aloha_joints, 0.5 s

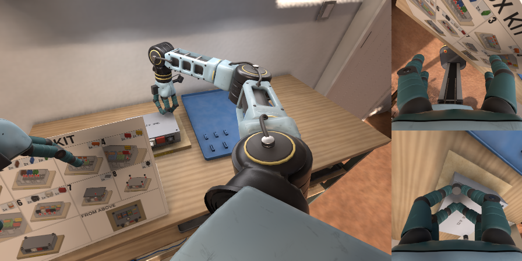R joints 72 72 -68 74 -92 92 16, 490 -492 97, 2 8 -100, -97 24 0, 11, tips 18 -14 130, 19 13 131, -19 5 127, -19 -5 128. L joints 115 6 -89 83 -66 96 -12, 409 -52 265, 0 0 -100, 0 -100 0, 112, tips 19 66 131, 19 -66 131, -19 -66 131, -19 66 131. Torso joints 691. Base. Head -59 45. Camera 95 -71 544, 36 -61 -71, -86 -51 0
[1.998, 0.112, -1.559, 1.457, -1.155, 1.675, -0.201, 1.00, 0.019, 0.066, 0.131, 0.019, -0.066, 0.131, -0.019, -0.066, 0.131, -0.019, 0.066, 0.131, 1.253, 1.250, -1.184, 1.298, -1.612, 1.602, 0.271, 0.10, 0.018, -0.014, 0.130, 0.019, 0.013, 0.131, -0.019, 0.005, 0.127, -0.019, -0.005, 0.128, 0.691, 0.000, 0.000, 0.000, -1.031, 0.786]

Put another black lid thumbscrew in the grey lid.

[1.999, 0.112, -1.558, 1.457, -1.154, 1.676, -0.201, 1.00, 0.019, 0.066, 0.131, 0.019, -0.066, 0.131, -0.019, -0.066, 0.131, -0.019, 0.066, 0.131, 1.229, 1.252, -1.160, 1.306, -1.702, 1.540, 1.634, 0.00, 0.019, 0.008, 0.120, 0.020, -0.023, 0.106, -0.019, -0.020, 0.110, -0.019, 0.020, 0.110, 0.691, 0.000, 0.000, 0.000, -1.031, 0.786]
